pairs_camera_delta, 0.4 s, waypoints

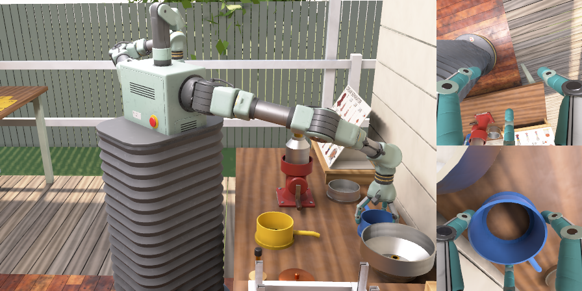R 551 258 1554, 1 93 36, -45 -32 84, 119, tips 0 -71 147, 58 33 147, -57 33 147. L -182 -248 2059, 1 93 36, -21 -35 91, 108, tips 0 62 147, 54 -31 147, -54 -31 147. Base. Camera 861, -1 -93 -36

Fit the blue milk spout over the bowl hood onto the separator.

R: position x=+0 y=-19 z=-7 rotation rx=+0.0 ry=-0.5 rz=-0.1 grip=-18 thumb thumb_x=+0 thumb_y=+13 thumb_z=+1 index index_x=-16 index_y=-10 index_z=+1 middle middle_x=+16 middle_y=-9 middle_z=+1 | L: position x=+0 y=+0 z=+0 grip=+1 thumb thumb_x=+0 thumb_y=+0 thumb_z=+0 index index_x=+0 index_y=+0 index_z=+0 middle middle_x=+0 middle_y=+0 middle_z=+0 | base forward=+0 left=+0 turn_left=+0.0
